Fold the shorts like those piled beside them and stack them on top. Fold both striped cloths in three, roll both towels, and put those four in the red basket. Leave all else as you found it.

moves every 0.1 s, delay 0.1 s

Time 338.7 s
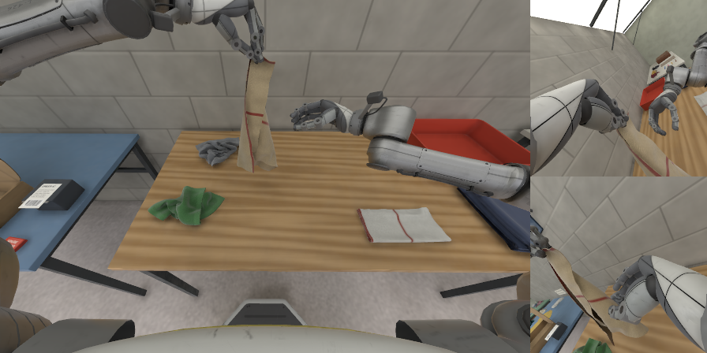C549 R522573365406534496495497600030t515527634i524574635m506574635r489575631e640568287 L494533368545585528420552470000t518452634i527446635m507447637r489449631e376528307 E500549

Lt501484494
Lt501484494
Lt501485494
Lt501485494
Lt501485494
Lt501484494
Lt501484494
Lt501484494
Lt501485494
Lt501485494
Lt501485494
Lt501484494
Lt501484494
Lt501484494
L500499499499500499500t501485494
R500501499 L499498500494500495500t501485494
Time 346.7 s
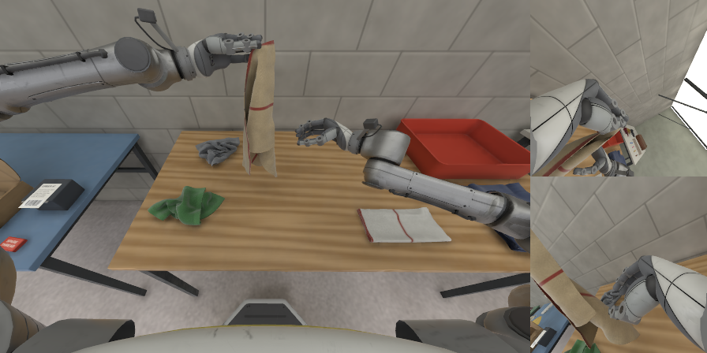C549 R527587365406534503502497600030t515527634i524574635m506574635r489575631e640582280 L494528368596491474474499404000t518452634i527446635m507448636r489449631e369537302 E500549

Lt501485494
Lt501485494
Lt501485494
R495500499499497500500t500503500i500498500m500497500r500497500 Lt501485494
R487502500499492502500t501504500i500497500m500496500r500496500 Lt501485494
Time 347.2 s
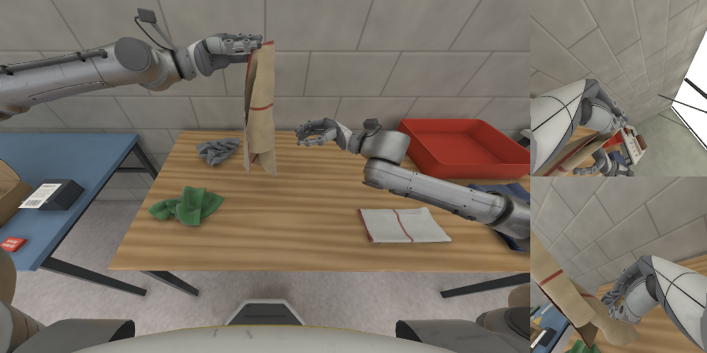C549 R527587365406534503502497600030t515527634i524574635m506574635r489575631e640582280 L494528368596491474474499404000t518452634i527446635m507448636r489449631e369537302 E500549

R482504502499488503500m500496500r500496500 Lt501485494
R480505502498486503500i500501500m500499500 Lt501485494
R480504502498486503500t501510497i500496499m500498499 Lt501485494
R480504502499486503500t500501500i500499500m500499500 Lt501485494
